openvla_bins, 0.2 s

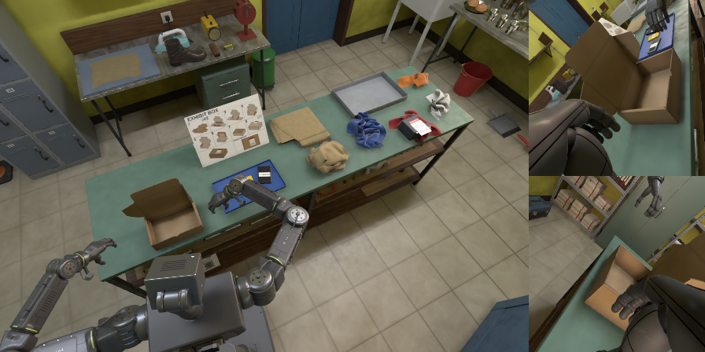R -211 160 1359, -9 56 83, -95 21 -24, 46, tips 13 10 105, 18 69 105, 3 69 106, -11 69 102, -23 71 92. L -638 320 1171, 5 46 89, -35 84 -41, 61, tips 12 -3 104, 18 -77 105, 3 -76 105, -10 -77 102, -23 -79 90. Base. Camera 2177, -1 -53 -85

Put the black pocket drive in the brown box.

164 115 138 128 139 141 163 128 126 128 128 129 128 128 130 128 128 129 128 128 129 128 128 128 128 128 128 128 194 128 128 128 128 128 128 128 128 128 128 128 128 128 128 128 128 128 128
